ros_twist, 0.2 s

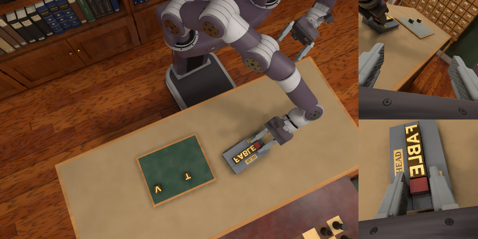R 547 -120 42, 7 -78 -62, -100 -7 -2, 34. L 299 144 152, 36 -93 -8, -87 -36 33, 94. Base. Camera 546 -451 959, -24 12 -96, 48 88 -1

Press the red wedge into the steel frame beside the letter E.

right_twist: {linear: {x: 0.001, y: -0.001, z: 0.034}, angular: {x: 0.00, y: 0.00, z: 0.00}}
right_gripper: {position: 0.034}
left_twist: {linear: {x: 0.000, y: 0.000, z: 0.000}, angular: {x: 0.00, y: 0.00, z: 0.00}}
left_gripper: {position: 0.094}
cmd_vel: {linear: {x: 0.000, y: 0.000}, angular: {z: 0.00}}
